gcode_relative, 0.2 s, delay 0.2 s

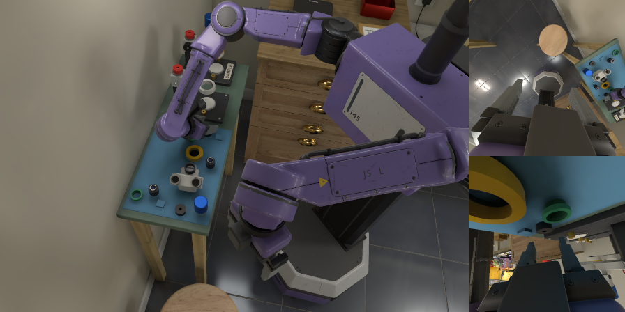R 368 -406 52, -73 -24 -65, 31 -95 0, 48. L 575 113 405, 0 0 -100, 0 -100 0, 94. Camera 749 259 1012, -34 -44 -83, -85 53 6

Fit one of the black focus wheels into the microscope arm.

T1 G91 G1 X0.7 Y-0.3 Z-7.6 A0.0 B0.1 C-0.2 S47.6
